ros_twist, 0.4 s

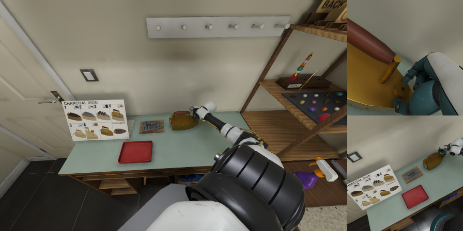R 419 -598 89, 7 12 -99, 83 -56 0, 19, tips 15 24 124, 15 71 126, 7 44 70, -10 41 63, -22 40 58. Base. Camera 51 -60 761, 53 -46 -72, -66 -75 0

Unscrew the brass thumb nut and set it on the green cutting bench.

twist: {linear: {x: -0.002, y: 0.001, z: 0.001}, angular: {x: 0.06, y: -0.10, z: -1.58}}
gripper: {position: 0.019}
thumb: {thumb_x: 0.000, thumb_y: 0.000, thumb_z: 0.000}
index: {index_x: 0.000, index_y: -0.002, index_z: -0.002}
middle: {middle_x: 0.000, middle_y: -0.001, middle_z: 0.006}
ring: {ring_x: 0.003, ring_y: -0.003, ring_z: 0.003}
little: {little_x: 0.000, little_y: 0.003, little_z: 0.003}
cmd_vel: {linear: {x: 0.000, y: 0.000}, angular: {z: 0.000}}
